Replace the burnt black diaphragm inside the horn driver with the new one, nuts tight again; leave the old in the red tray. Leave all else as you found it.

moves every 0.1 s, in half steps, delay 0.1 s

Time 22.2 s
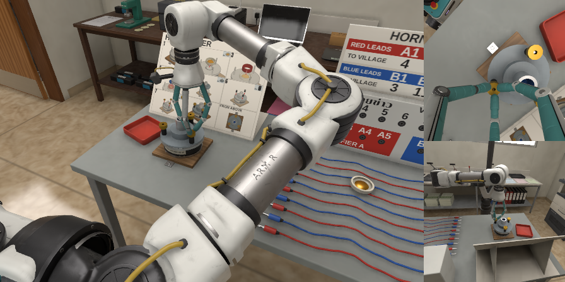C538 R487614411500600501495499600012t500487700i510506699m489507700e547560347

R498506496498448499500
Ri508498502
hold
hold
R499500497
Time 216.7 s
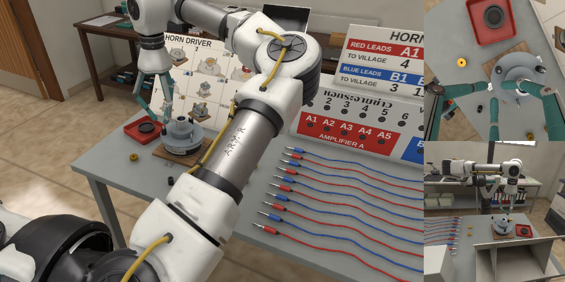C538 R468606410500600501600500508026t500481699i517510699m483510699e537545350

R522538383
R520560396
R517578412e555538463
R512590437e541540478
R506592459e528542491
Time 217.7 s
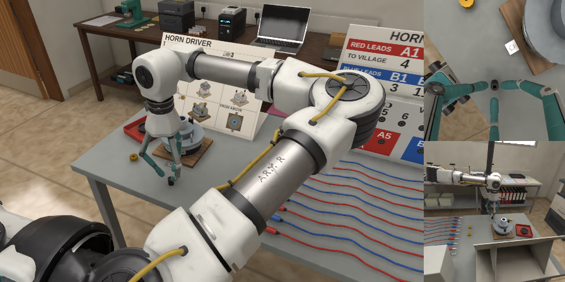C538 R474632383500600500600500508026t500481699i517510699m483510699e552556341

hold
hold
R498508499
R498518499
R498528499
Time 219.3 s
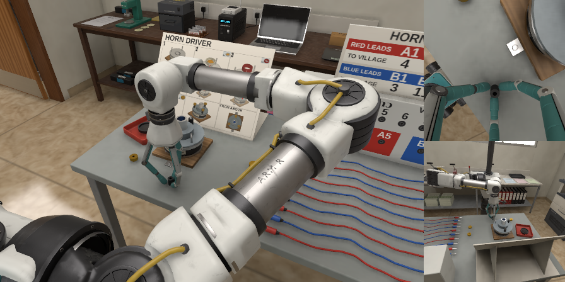C538 R474638383500600500600500508015t500486699i512507699m488507699e552559342

Rt500501500i497498499m503498499
Rt500505498i492495497m508495497
R498496499t500508497i489493495m512493495
R498478499
R499456502i490495496
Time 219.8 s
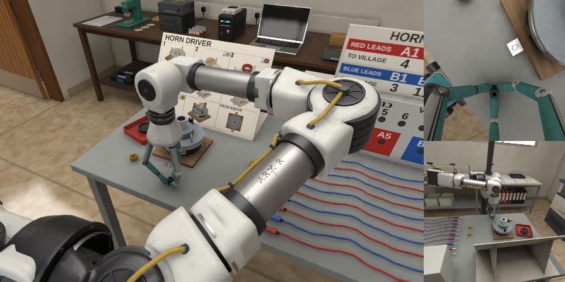C538 R474638383500600500600500508011t500488699i510505699m489506699e552559341

R500424507e498472487
R505404515i490496496e495462485
R513390533e493458489
R522392553e488464493
R534408576
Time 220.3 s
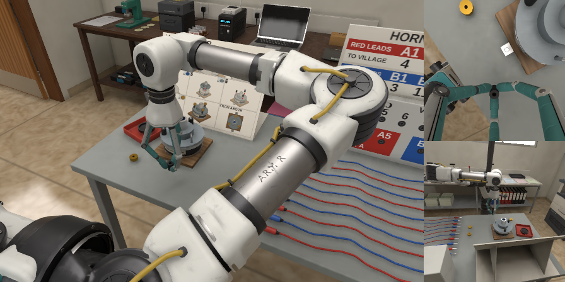C538 R476621387500600500600500508011t500488699i510505698m489506699e550551339

R543430593
R548458600
R544480595
R533506570i490498497m511493495
R520522544
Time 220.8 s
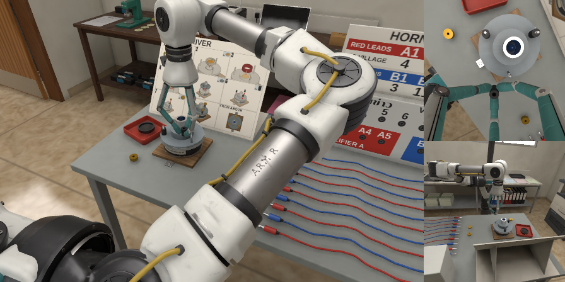C538 R485609406499600499600501508011t500488699i510505698m489506699e546550344

R508524521
R502512508
hold
hold
R498504499e500498500
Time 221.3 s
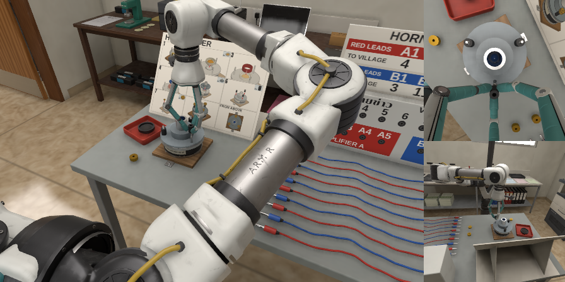C538 R487613411500600500600500508011t500489699i509506699m489506699e546552345

R497510501
R497512501
R497512498
R498516499
R497522498
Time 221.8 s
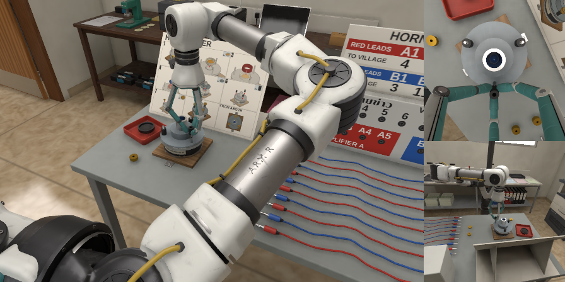C538 R487616411500600500600500508011t500489699i509506699m489506699e546552345

R498526499
R497528498m513493495
R498528499
R497526498
R498518499
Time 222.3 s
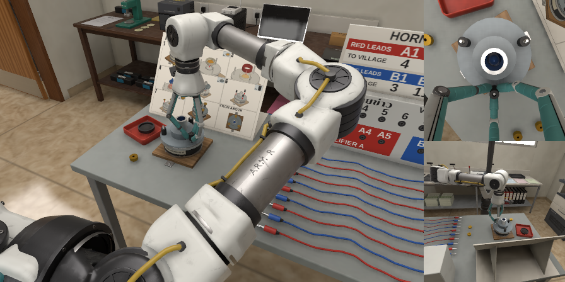C538 R487622411500600500600500508011t500489699i509506699m489506699e547555345

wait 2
Rt500505499i493498498m509495497
Rt500502499i498499499m503498499
Rt500499500i501500500m499500500
Rt500499500i501501500m499501500
Rt500498500i501501500m499501500
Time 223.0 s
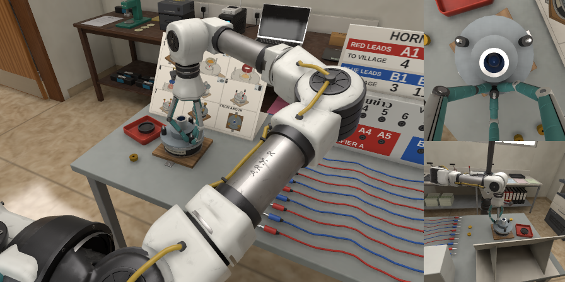C538 R487623411500600500600500508013t500487699i511506699m488506699e547556345

Rt500498500i502502500m498501500
Rt500494500i505503500m495503500
Rt500492500i508504500m493504500
Rt500493501i507503501
Ri504502501
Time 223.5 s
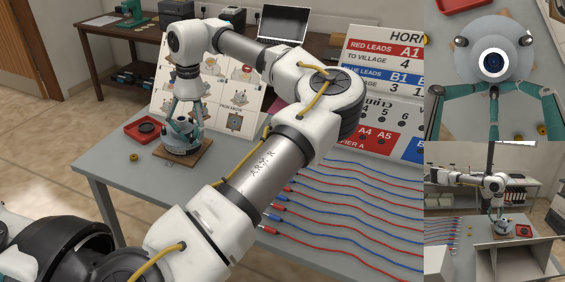C538 R487623411500600500600500508029t500479699i517510699m481510699e548556345

R497494498m499501500
R497478498
R497454498
R497422498500496500500
R504402498500492500500
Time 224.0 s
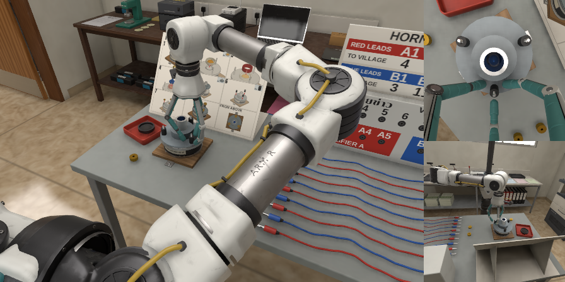C538 R487619411500600500600500508033t500477700i520511700m480511699e547554345

R539416488500486500500e512474472
R582448479500480500500e538494451
R618482470500476500500e562514434
R630504468500474500500e567528430
R630522468499474497500
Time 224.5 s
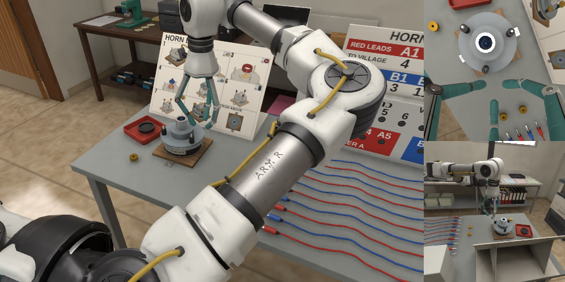C538 R501607408499600500598500520033t500477700i520511700m480511699e554552334

R627536470499476497500
R617556471499476497500
R604574473500476500500
R579590479500476500500
R553596485500478500500e528550468
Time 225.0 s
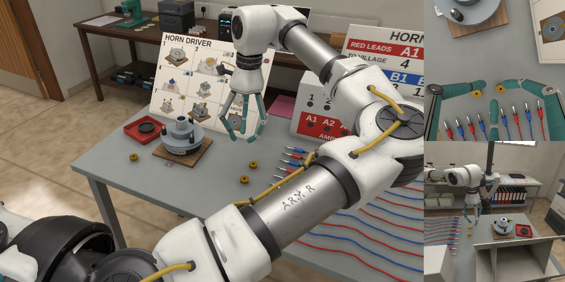C538 R528618402499600500592500538033t500477700i520511700m480511699e566563321

R527588493499482497500e516538484
R509572496501488498500e510526492
R499544497e505520499
hold
hold
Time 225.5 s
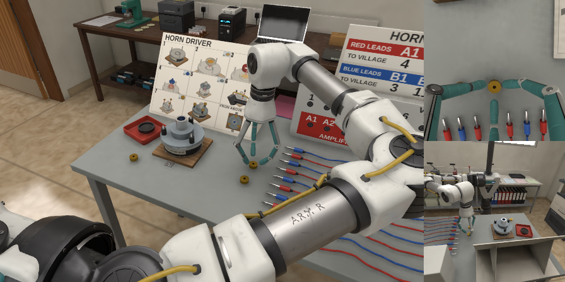C538 R533634400500600500588500548033t500477700i520511700m480511699e568568318

R497498501
hold
R498500499
R498508499
R498514499
